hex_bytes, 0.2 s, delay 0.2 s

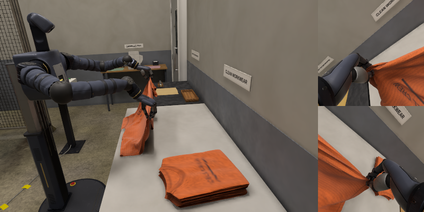R -74 441 1006, 0 100 0, 100 0 6, 1, tips 15 34 125, 22 50 126, 5 51 126, -12 47 122, -28 49 109. L -95 356 1503, 27 96 2, -96 27 -5, 0, tips 16 -49 121, 19 -62 127, 3 -56 125, -13 -52 122, -27 -53 109. Base. Camera 1499, -2 36 93, 100 5 0

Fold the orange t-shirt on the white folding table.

80787D86B800800800FFF80080080080080080080080080080080080080080080080379F885800800800FFF800800800800800800800800800800800800800800800800800800
